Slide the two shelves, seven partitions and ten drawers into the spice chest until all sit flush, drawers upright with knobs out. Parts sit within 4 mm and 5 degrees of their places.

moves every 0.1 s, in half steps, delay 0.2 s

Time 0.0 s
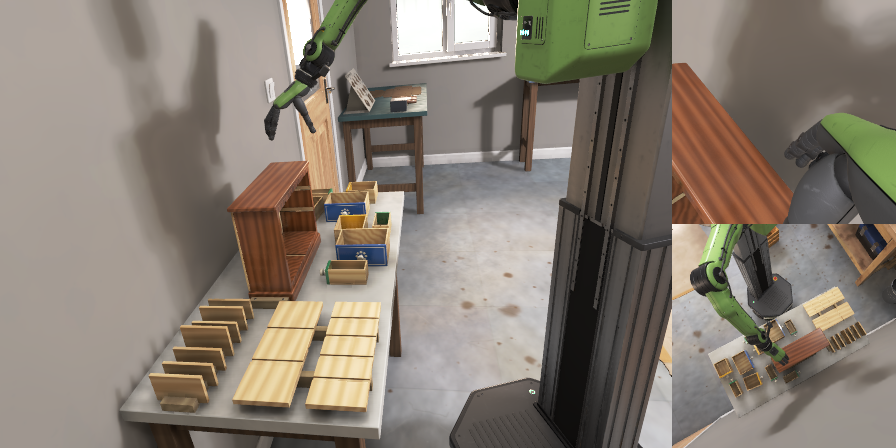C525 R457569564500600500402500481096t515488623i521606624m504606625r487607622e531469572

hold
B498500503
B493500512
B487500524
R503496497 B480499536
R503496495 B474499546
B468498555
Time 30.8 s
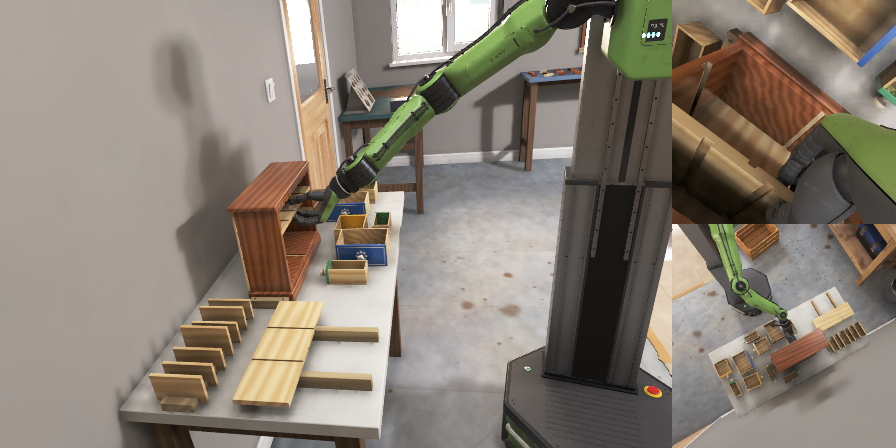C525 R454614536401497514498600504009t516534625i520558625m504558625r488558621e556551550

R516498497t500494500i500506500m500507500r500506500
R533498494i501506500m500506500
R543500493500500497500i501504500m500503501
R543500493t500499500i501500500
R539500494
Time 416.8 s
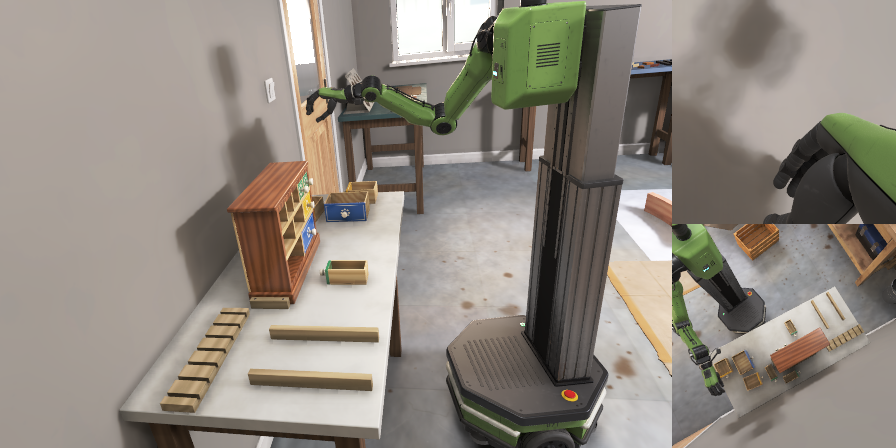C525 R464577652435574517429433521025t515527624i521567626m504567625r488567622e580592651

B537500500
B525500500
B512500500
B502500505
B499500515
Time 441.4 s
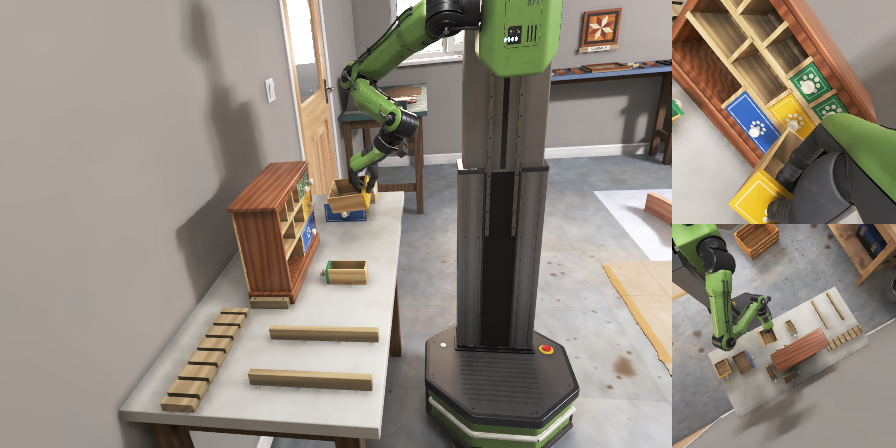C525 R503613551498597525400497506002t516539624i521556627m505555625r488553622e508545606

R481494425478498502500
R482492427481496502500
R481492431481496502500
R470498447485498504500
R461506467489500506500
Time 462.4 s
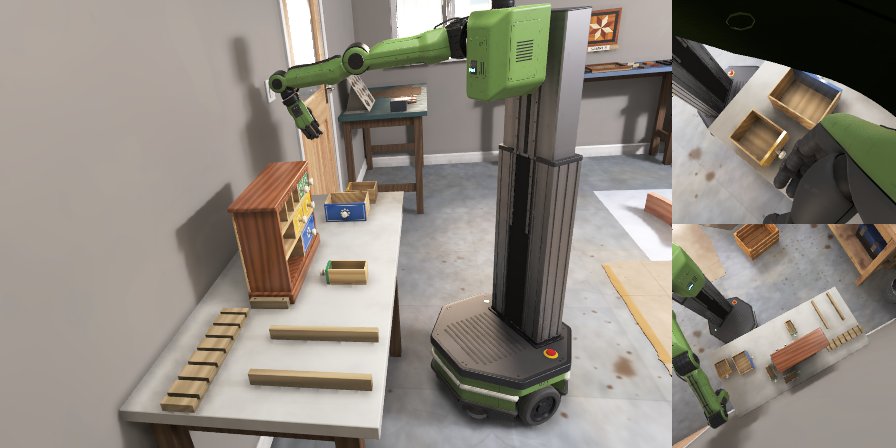C525 R468593673540568562519560422025t515527625i521567626m504566626r488567622e509534652

hold
R505512496497492497500
R508524491494484492500
R513530487492480491500
R514530486491478489500
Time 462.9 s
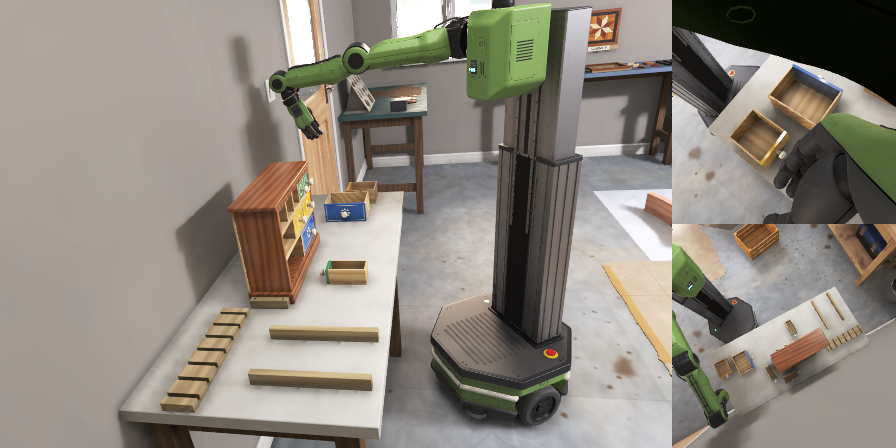C525 R468594673539568562521559422025t515527625i521567626m504566626r488567622e509534652

R514532486491478489500
R514534486490478490500
R516534485488478489500
R517532486490476488500
R517532486490478488500
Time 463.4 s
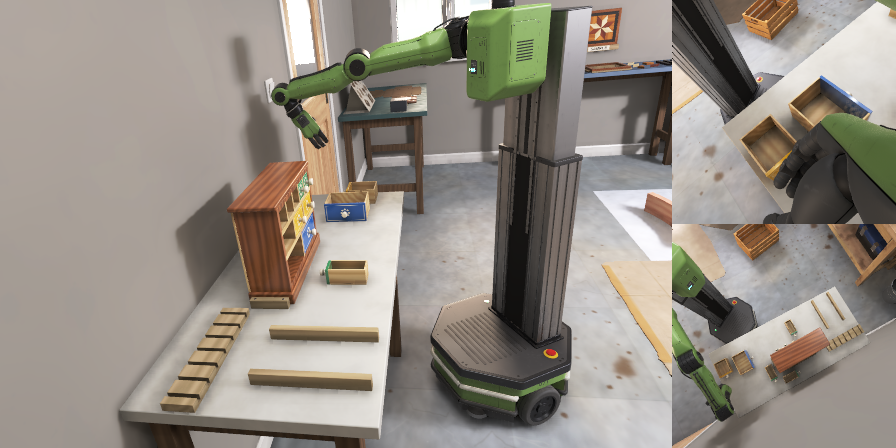C525 R471603669533570563542549424025t515527625i521567626m504566626r488567622e509539649

R517532486488478489500
R517532486488478489500
R520532487488480489500
R519532485488480489500
R519532485488480489500
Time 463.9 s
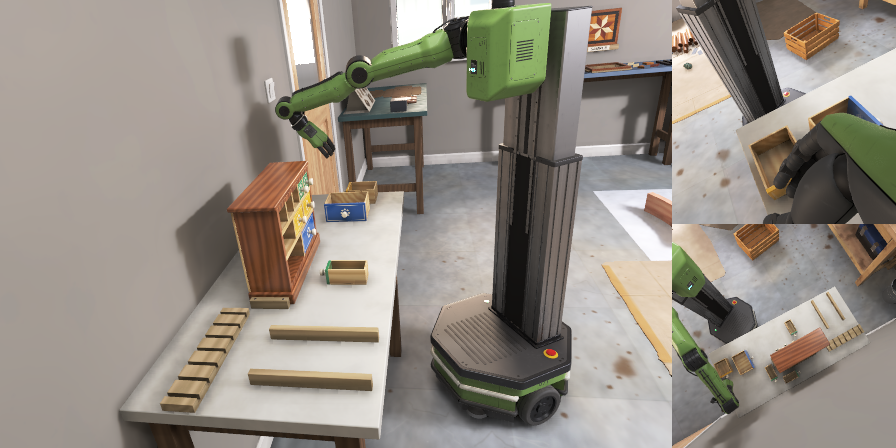C525 R476612665527573562562536430025t515527625i521567626m504566626r488567622e510545646

R520532487487480487500
R521532488487480487500
R523532487487480487500
R523532484487480487500
R523530484484480487500
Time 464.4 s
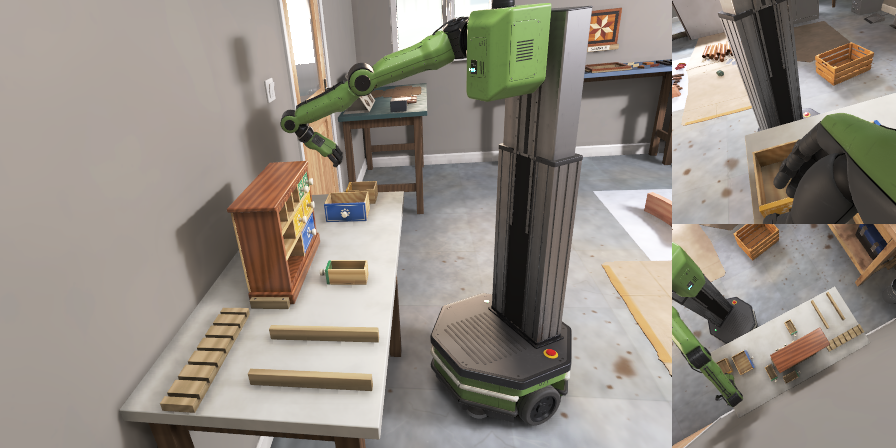C525 R481621662524578558578521441025t515527625i521567626m504566626r488567622e512551643

R524530486484482487500
R524530488486482488500
R522530490486482488500
R517528496484482490500
R514524504482482491500
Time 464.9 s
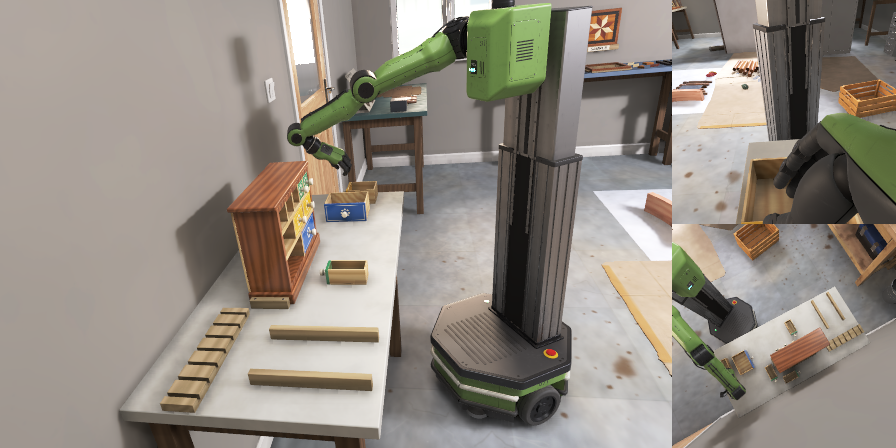C525 R487630657523583552589504454025t515527625i521567626m504566626r488567622e513556640

R509522511482482494500
R507520512481484495500
R506516511485488497500
R503512507490490498500
R501506504
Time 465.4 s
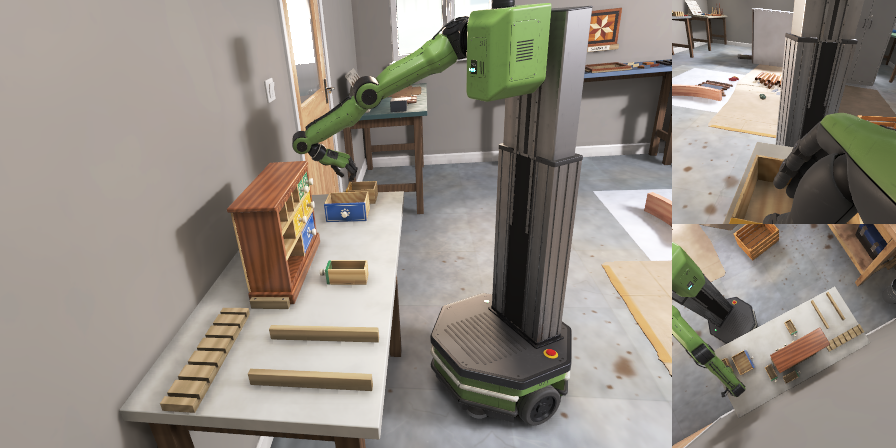C525 R490637658522589541595491470025t515527625i521567626m504566626r488567622e515560640

R501502502499498498500
hold
hold
R499518498501498504500
R499538498505494509500
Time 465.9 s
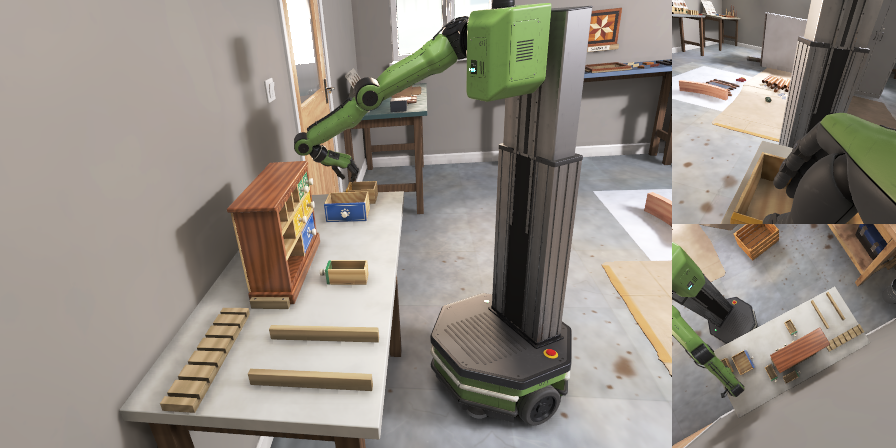C525 R491638659521590538596488475025t515527625i521567626m504566626r488567622e516562641

R504542502506494508500
R509538505505494506500
R508534509503494507500
R505530509502494509500
R502524509
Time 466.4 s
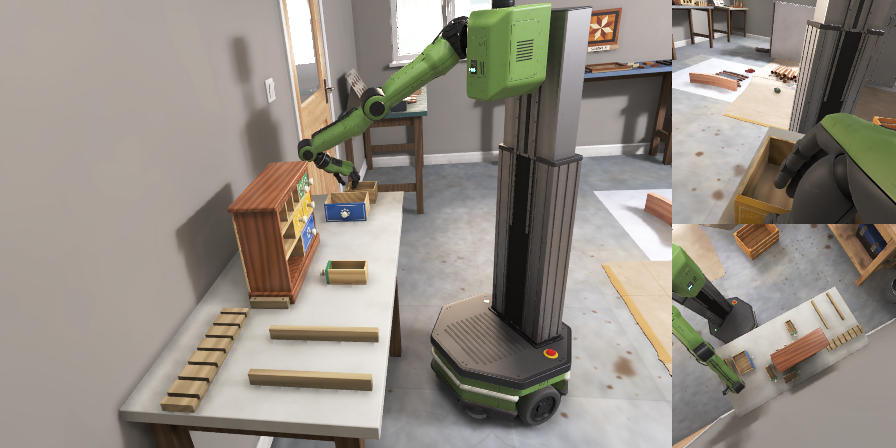C525 R492646660514590542598494479025t515527625i521567626m504566626r488567622e521572641

R502520509500498503500
R499512506
R501504502500500500500e497500500
hold
hold
